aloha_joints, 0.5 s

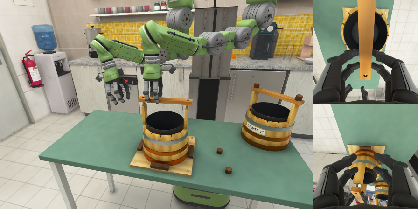R joints 40 -4 81 33 87 -155 -145, 467 -419 1044, 13 31 -94, -99 3 -13, 40, tips 19 -28 146, 18 28 147, -18 28 146, -18 -28 146. L joints -47 56 18 33 128 137 -6, 507 -250 1075, 1 0 -100, 100 -2 1, 23, tips 18 19 146, 18 -20 146, -18 -20 146, -18 20 146. Torso joints 788. Base. Camera 1165 -73 1370, -88 -22 -43, -23 97 -4
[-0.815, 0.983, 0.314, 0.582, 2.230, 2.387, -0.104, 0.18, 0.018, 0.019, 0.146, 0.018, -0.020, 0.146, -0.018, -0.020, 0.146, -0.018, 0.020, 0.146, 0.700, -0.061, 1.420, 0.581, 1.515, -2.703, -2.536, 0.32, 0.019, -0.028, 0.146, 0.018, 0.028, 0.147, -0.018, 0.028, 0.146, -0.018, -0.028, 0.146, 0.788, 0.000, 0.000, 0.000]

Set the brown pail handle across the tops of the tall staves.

[-0.814, 0.978, 0.273, 0.598, 2.267, 2.334, -0.067, 0.09, 0.018, 0.019, 0.145, 0.018, -0.019, 0.146, -0.018, -0.019, 0.146, -0.018, 0.019, 0.146, 0.700, -0.061, 1.419, 0.581, 1.514, -2.702, -2.536, 0.31, 0.019, -0.027, 0.146, 0.018, 0.028, 0.147, -0.018, 0.028, 0.146, -0.018, -0.028, 0.146, 0.788, 0.000, 0.000, 0.000]
